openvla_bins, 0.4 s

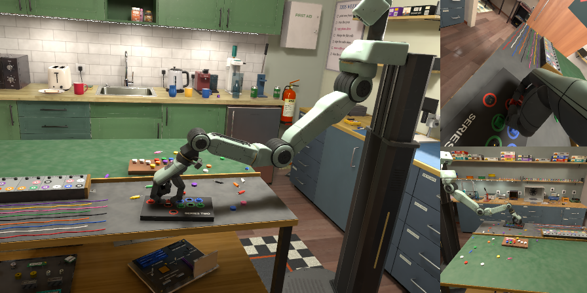R -191 207 1248, 2 94 33, -99 7 -14, 4, tips 23 39 129, 25 69 130, 8 54 75, -13 52 68. Base. Camera 630, 7 -95 -31

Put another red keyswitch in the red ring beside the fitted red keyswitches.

127 132 131 128 126 127 1 128 126 129 127 129 129 128 128 128 128 128 128 128 128 128
